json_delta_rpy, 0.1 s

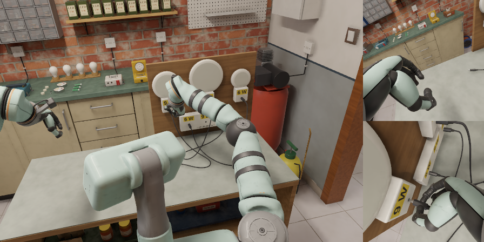R 768 -120 166, 63 56 -54, 3 -71 -70, 2, tips 16 28 90, 17 47 92, 5 38 52. L 527 242 278, 8 -37 -93, -98 -21 0, 13, tips 14 -22 90, 14 -57 91, 5 -36 62. Base. Camera -199 -10 677, 86 -14 -50, -20 -98 -6

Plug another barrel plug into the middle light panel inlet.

{"right": {"position": {"x": 1.6, "y": 0.5, "z": 0.1}, "grip": 0.00}}
